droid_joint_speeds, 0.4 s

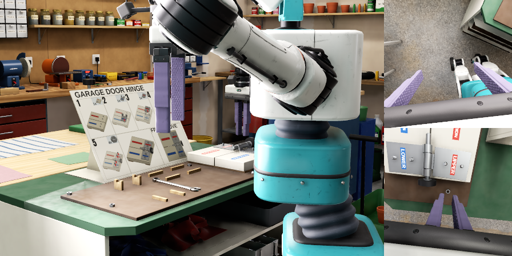R joints 94 98 -95 52 90 -88 -104, 218 -782 87, 0 -1 -100, 84 -54 0, 20. L joints 126 59 -87 130 127 -103 76, 280 220 283, 0 0 -100, 0 -100 0, 128. Torso joints 392. Base. Camera 85 1201 437, 16 -97 -17, -99 -16 0

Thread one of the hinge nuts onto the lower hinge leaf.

[-0.07, -0.02, -0.16, -0.02, 0.15, 0.17, 0.00, 0.84, 0.00, 0.00, 0.00, 0.00, 0.00, 0.00, 0.00, 0.00, 0.000, 0.000, 0.000, 0.000]
